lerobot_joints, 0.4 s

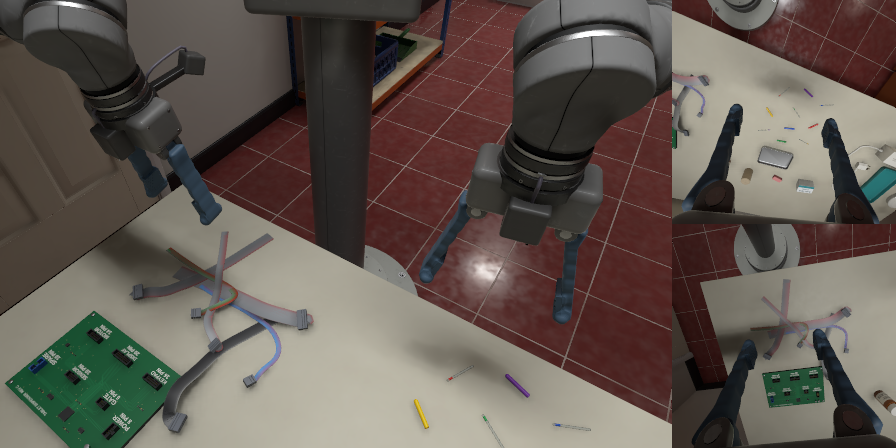R joints 81 36 -83 100 130 -113 123, 494 -133 179, -15 8 -99, 39 92 2, 89. L joints 73 41 -66 86 122 -128 75, 593 269 197, 0 0 -100, 21 98 0, 124. Camera 913 159 593, -69 -13 -71, -17 98 -1
{"right_j1.pos": 81.3, "right_j2.pos": 36.4, "right_j3.pos": -83.1, "right_j4.pos": 99.5, "right_j5.pos": 130.3, "right_j6.pos": -113.3, "right_j7.pos": 122.9, "right_grip.pos": 72, "left_j1.pos": 73.3, "left_j2.pos": 41.0, "left_j3.pos": -65.6, "left_j4.pos": 86.1, "left_j5.pos": 121.9, "left_j6.pos": -127.9, "left_j7.pos": 74.5, "left_grip.pos": 100}

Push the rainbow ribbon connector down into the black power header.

{"right_j1.pos": 70.8, "right_j2.pos": 32.3, "right_j3.pos": -80.2, "right_j4.pos": 68.7, "right_j5.pos": 141.5, "right_j6.pos": -100.8, "right_j7.pos": 123.4, "right_grip.pos": 35, "left_j1.pos": 73.3, "left_j2.pos": 41.0, "left_j3.pos": -65.5, "left_j4.pos": 86.1, "left_j5.pos": 121.9, "left_j6.pos": -127.8, "left_j7.pos": 74.5, "left_grip.pos": 100}
